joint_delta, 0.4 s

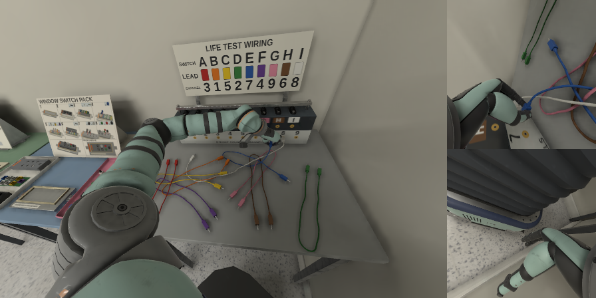R joints -15 13 -17 52 36 -22 -63, 57 -299 383, -21 -43 -88, 50 72 -47, 81, tips 13 -10 103, 18 89 104, 3 90 105. L joints 61 68 -53 98 -121 50 138, 599 245 912, 42 20 -89, -42 91 0, 2, tips 12 -30 104, 13 -50 105, 6 -38 52. Torso joints 220. Base. Head 41 37. Camera 137 58 1348, 51 52 -68, 65 -76 -10

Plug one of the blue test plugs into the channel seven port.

Rt500500500i500500500m500500500 L496474499470397511606498t502485495i502514494m500500500 B500500500
